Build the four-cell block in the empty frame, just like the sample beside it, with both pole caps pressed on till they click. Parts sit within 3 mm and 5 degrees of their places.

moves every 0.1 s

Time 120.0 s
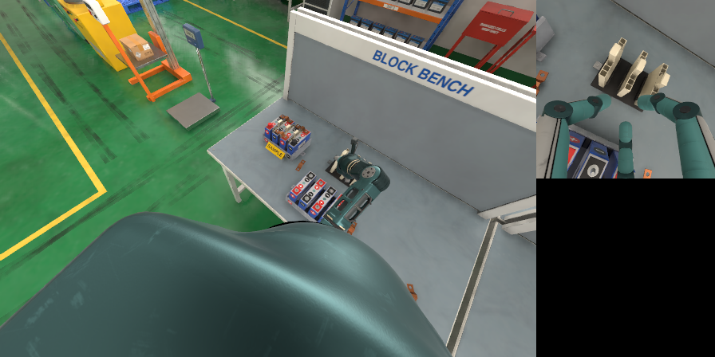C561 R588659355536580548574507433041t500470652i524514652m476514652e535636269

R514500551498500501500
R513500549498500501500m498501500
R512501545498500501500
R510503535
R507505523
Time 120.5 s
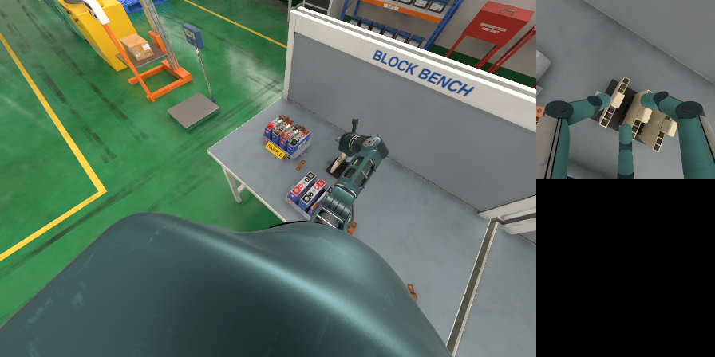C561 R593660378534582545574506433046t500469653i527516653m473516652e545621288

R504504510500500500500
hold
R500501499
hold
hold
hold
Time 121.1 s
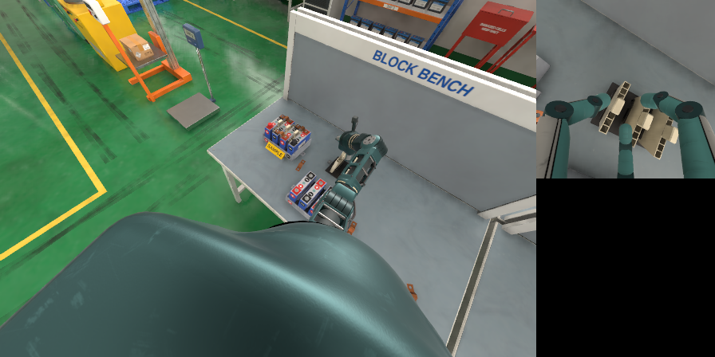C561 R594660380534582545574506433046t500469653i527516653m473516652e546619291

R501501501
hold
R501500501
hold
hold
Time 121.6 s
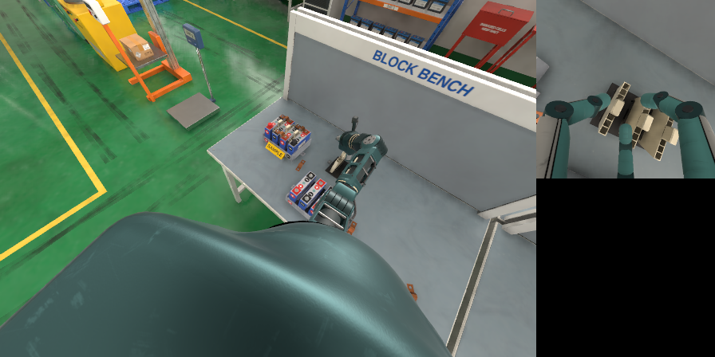C561 R594661380534582545574506433046t500469653i527516653m473516652e547619291

hold
R502510500500499500500
R503521501
R503526501499499500500
R501525501t500504500i497498500m502499500
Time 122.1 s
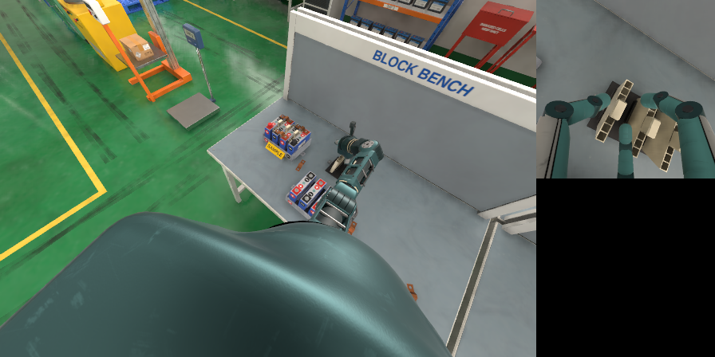C561 R595669381534583545575505434046t500469653i527516653m473516652e548617292

R500518500t500509500i492496500m507496500
R499510500t500513500i489494500m510494500
Rt500506500i495497500m510494500
R500501500t500505500i495497500m505497500
Rt500503499i496498499m502499499
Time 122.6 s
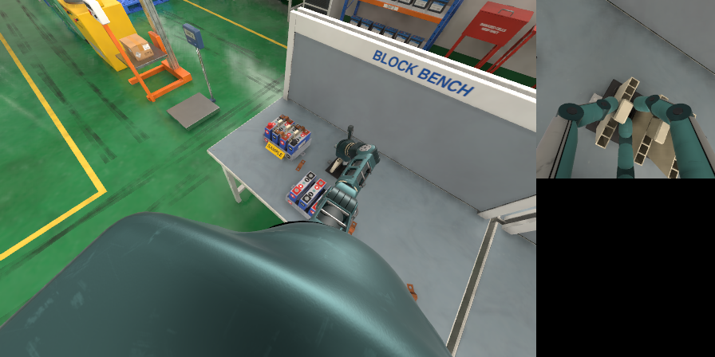C561 R595673381534583545575505434023t500480653i518510653m483510653e548616293

Rt500511496i488493494m510494495
Rt500516492i481489489m517490489
Ri483490490m515491491
Rt500513494i487493493m509495495
Rt500513494i492495496m505497497
Ri494496496m504497498
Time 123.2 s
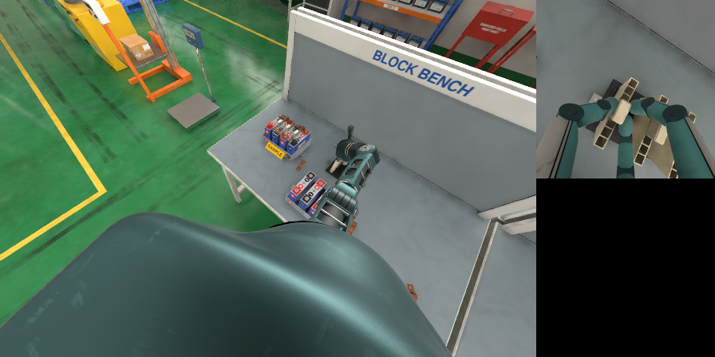C561 R595673381534583545575505434015t500480653i512507651m488507649e548616293

Rt500510496i498498499m499499500
Ri498497499m499499501
Ri498497499m499498500
Ri498496498m500498500
Rt500509496i498496498m499498500
Ri499496499m498498500
R499499500i499497499m498498500
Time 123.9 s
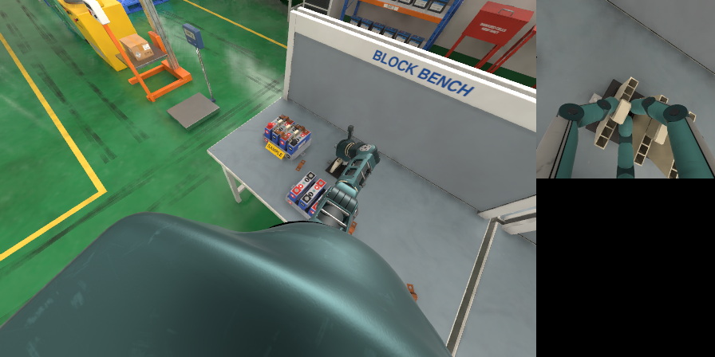C561 R595673381534583545575505434016t500480653i513508651m487507650e548616293

Rt500510496i500496499m498498500
Rt500511495i499496499m498497500
Ri499496499m499497500
Rt500512495i499495499m499496500
R500495500i498495499m499496500
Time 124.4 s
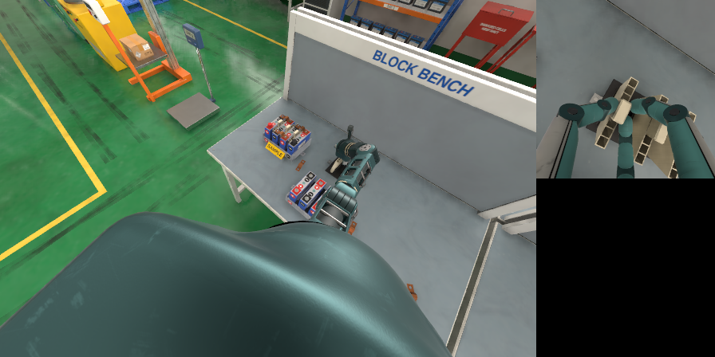C561 R595673381534583545575505434016t500481653i513508651m487508650e548616292

R500486500i498495498m499496500
R500478499t500510495i499495498m499496499
R498472497t500509496i500495499m498497500
R493468492t500510496i500495499m498497500
R484466484t500514494i498493498m501495499
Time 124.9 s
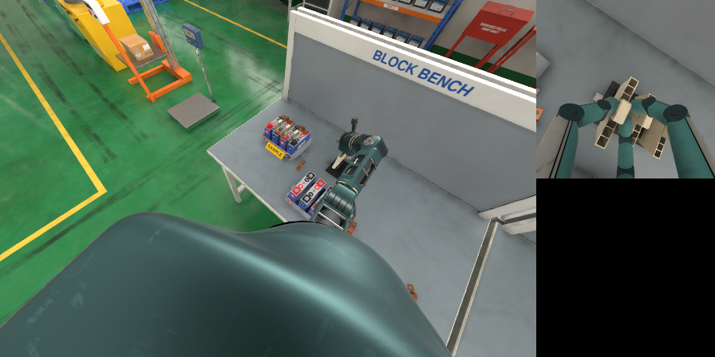C561 R593659378534583545575505434017t500481653i513508651m487508650e546619290

R477466476t500515492i495492496m503493497
R472467472t500514493i496492496m502494498
R470469469t500513494i497492497m501494499
R468473468t500514493i496492497m502493498
R465479467t500516492i494491496m504492497
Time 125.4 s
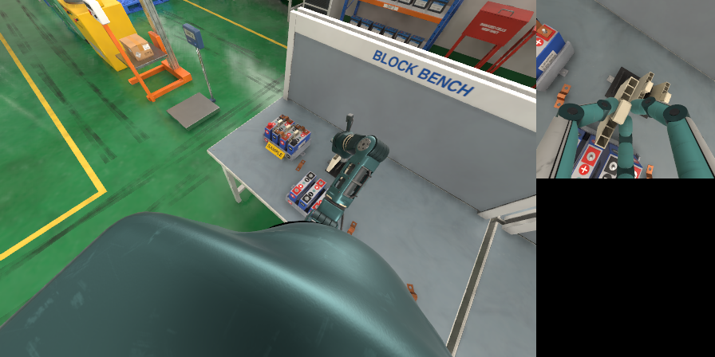C561 R577643362534583545575505434016t500481652i513507651m487507650e538630281

R462487468500500501500i495491496m503492497
R459495468i495491496m503492497
R458501468t500515493i496491497m502492498
R460505468i497491497m501493498
R463508466i497491497m501493498
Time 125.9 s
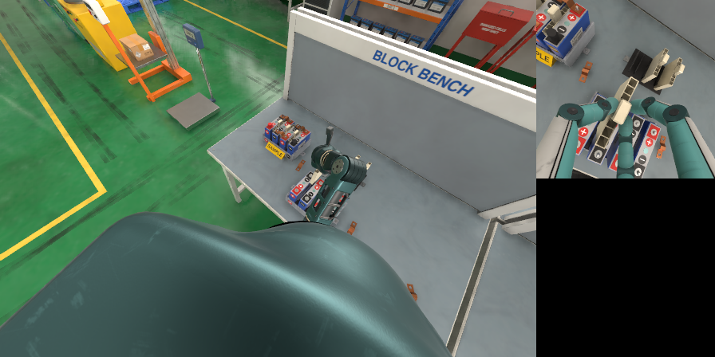C561 R556642345534583545575506434015t500481652i513507651m487507650e525639268

R470509470i498491497m501493498
R479510479t500514493i498492497m501494498
R487508488t500512494i499493498m499495499
Rt500510496i500495499m498496500
R499501500t500511495i499494499m499496500
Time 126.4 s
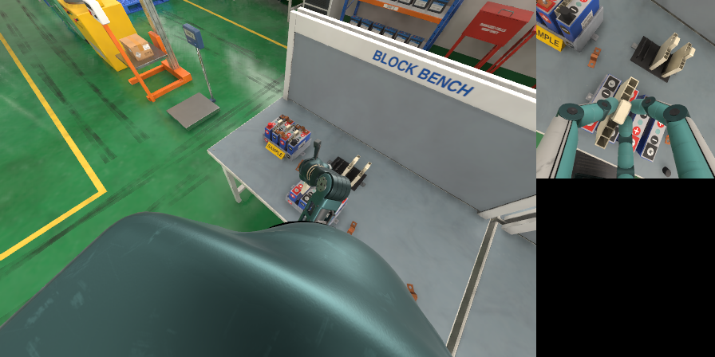C561 R548645336533583545575506434016t500481653i513508651m487508650e517643257

Rt500514493i498493498m500495499
Ri498493498m500495499
R500503500499500500500t500512495i499494498m500495499
R500509501498500501500i499494498m500495499
R500516502498499501500i499493498m500495499
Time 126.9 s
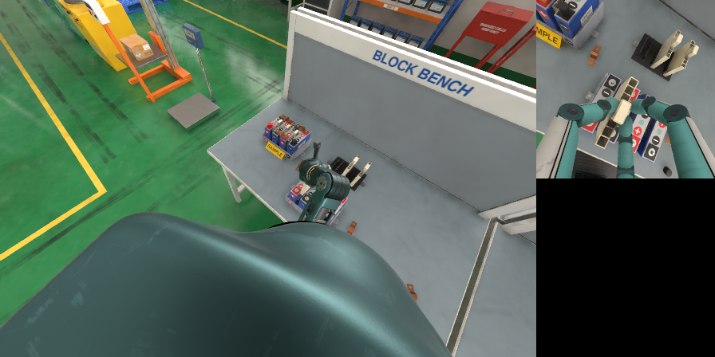C561 R547648337532584544575505434016t500481653i513508651m487507650e517643257

R500522501t500513494i499494498m500495499
R501526500t500512494i499494498m500495499
R501530500t500511495i499494499m499495500
R500529500t500512494i499494498m500495499
R499525500t500515493i498493498m501494498
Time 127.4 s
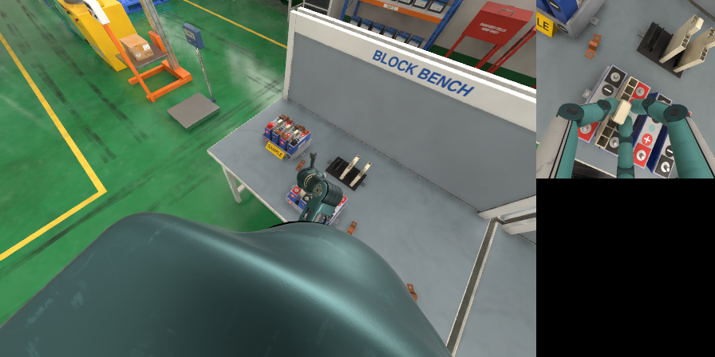C561 R548663337532584543575505435016t500481652i513508651m487507650e512645251

R500522500t500512495i499493499m500495499
R500522500i499494499m500495499
R500520500i499493498m500495499
R500516499t500511495i499494498m499495499
R500509499i500494498m499496499
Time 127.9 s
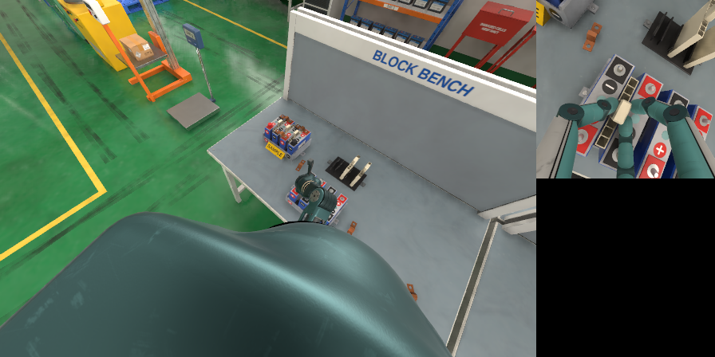C561 R548673337532584544576505435016t500481653i513508651m487507650e510645246

R500504500i500495499m499496500
Rt500513494i498494498m499496500
Rt500516492i495491496m502493498
Rt500517491i493490495m504492497
Rt500509496i497495498m502496499
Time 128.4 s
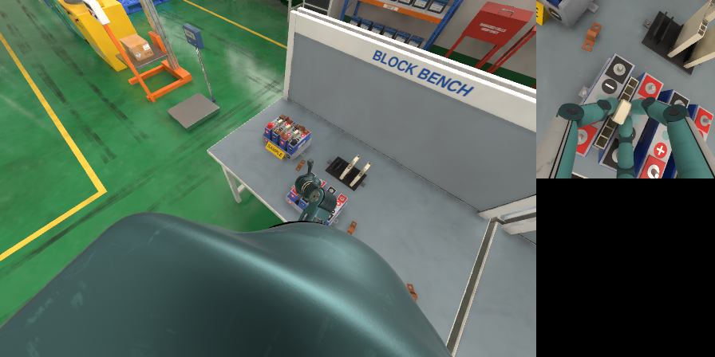C561 R548673337532584544576505435015t500481652i513507651m488507649e510645246

R500501501t500499500i501500500m500500501
Rt500499500i502501500m499501500
Rt500499500i502501500m498501500
Rt500499499i503502500m497502500
Rt500498500m496502501
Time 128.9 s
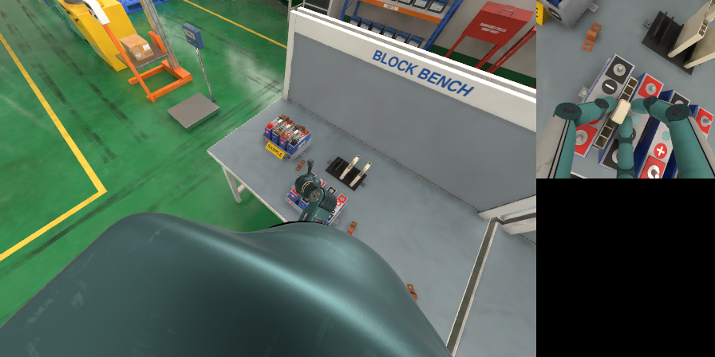C561 R548673337532584544576505435020t500477653i515509651m488507649e510645246

Rt500497499i503502500m495503501
Rt500498500m494503502
Rt500499500m494504502
Rm493504502
Rm493504502
Rm492504502
Rm492505503
hold
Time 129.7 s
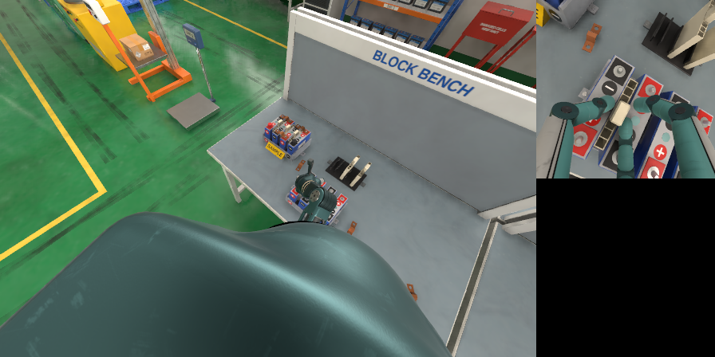C561 R548673337532584544576505435025t500475653i518510651m485508648e510645246

R499496498t500495500i507504501m484509504
R500487498t500493500i508505502m479512505
R507480503i508504501m479512504
R519475511t500498500m490506502
R531479518500501500500m503498500
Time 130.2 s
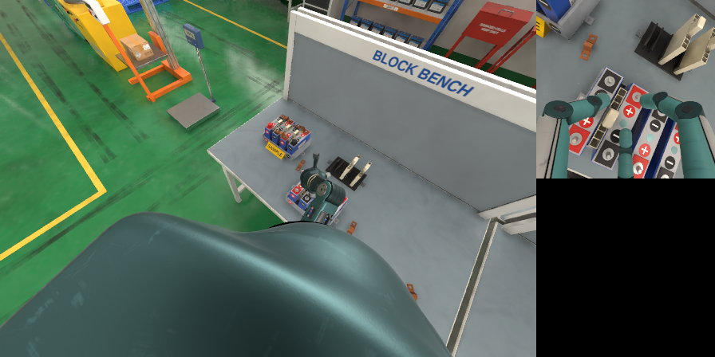C561 R553664340532584544575505435052t500469653i526515652m464521654e514644252

R540488523m508495499
R544495526
R544498525501500499500
R544498525
R544497524501501499500
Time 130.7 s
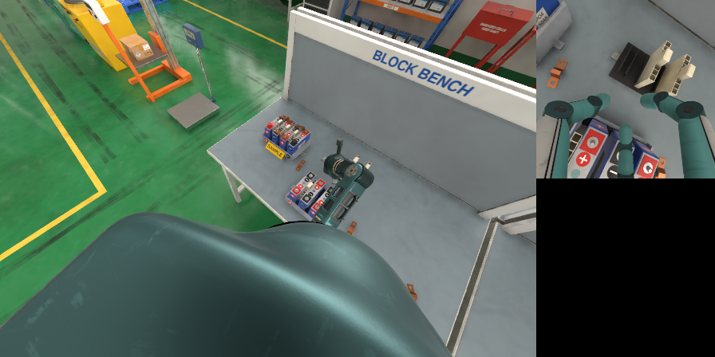C561 R577662354533584544575505434046t500469653i527515652m472516653e529638268

R545497525
R544498525
R543498524501500500500
R540498523
R533498519
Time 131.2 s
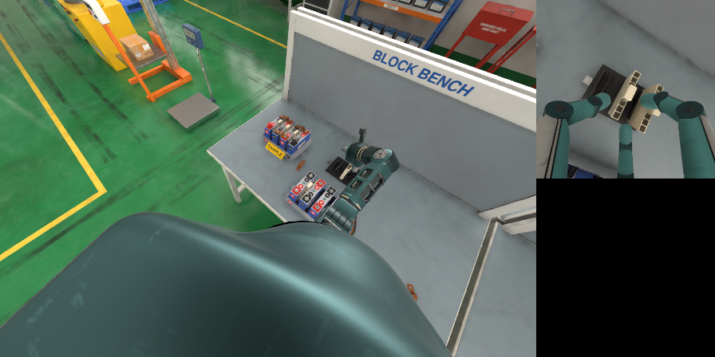C561 R600660367533583545575506434046t500469653i527515652m472516653e546625282

R524499513
R514500507501501499500
R505500503
R500500501500500500500
hold
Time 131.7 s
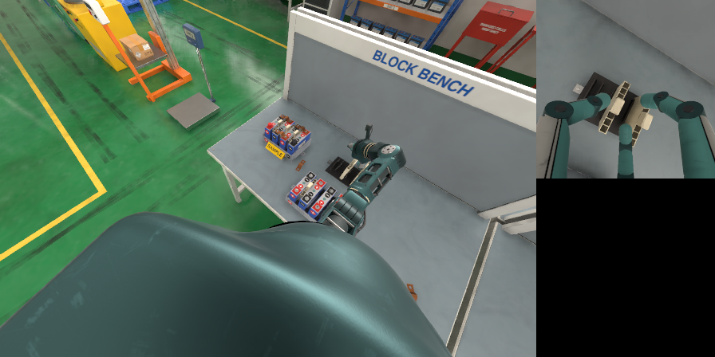C561 R605660370534583545574506433046t500469653i527515652m472516653e552619286

hold
R502511501
R504521503500499500500
R503526502
R501525501t500503500i499499501m503498500
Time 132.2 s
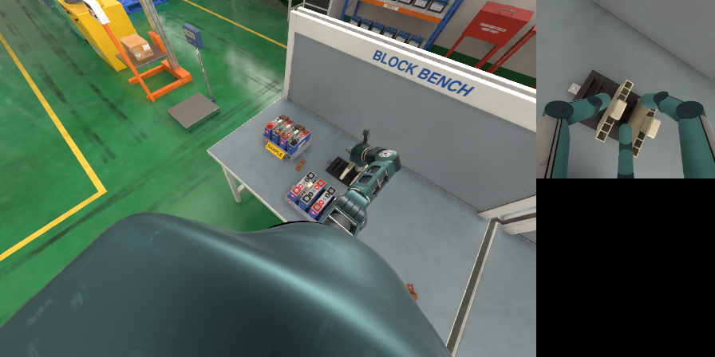C561 R606669370533583545575506434046t500469653i527515652m472516653e553618287

R499520500t500509500i494496501m508496500
R499511500t500512500i490494500m511494500
R500504500t500503499i497498499m503498499
R500501500t500512495i485491493m515491493
Rt500503500i498499500m503499500
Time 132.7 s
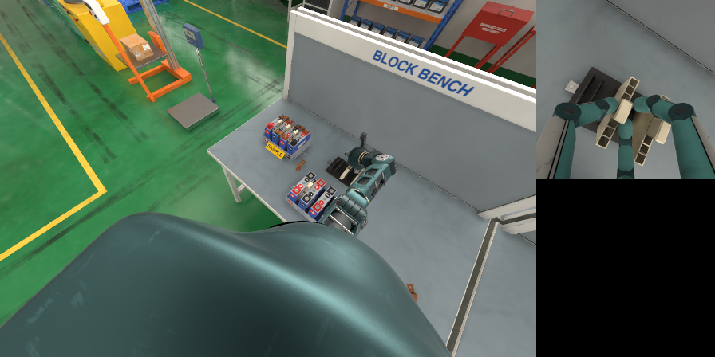C561 R606673370534583545575506434020t500481651i516509650m485509650e553617287

Rt500500501i499499501m502499501
Rt500512494i487492493m513493493
Rt500527483i469482476m530482476
Rt500531479i466480470m533481470
Rt500530481i475485479m525485479
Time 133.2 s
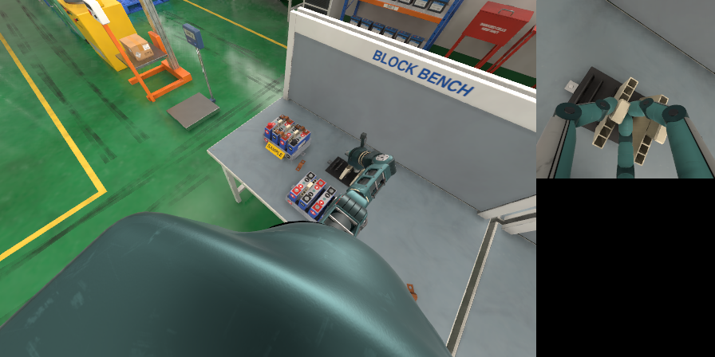C561 R606673370534583545575505434011t500480651i509505648m491505647e553617287

Rt500529482i477486481m522486482
Ri478486482m520487484
Ri478485481m520486484
Ri478485481m520486484
R499498500i479484481m519486484
R500491500i483486485m516487486
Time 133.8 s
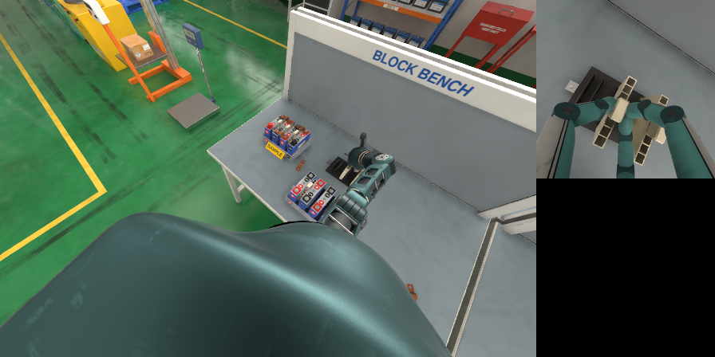C561 R606673370534583545575505434008t500478652i507504647m493504647e553617287

R500483500t500530483i479488481m522487481
R498476498
R494472495
R484471487
R475472479t500530483m520488482
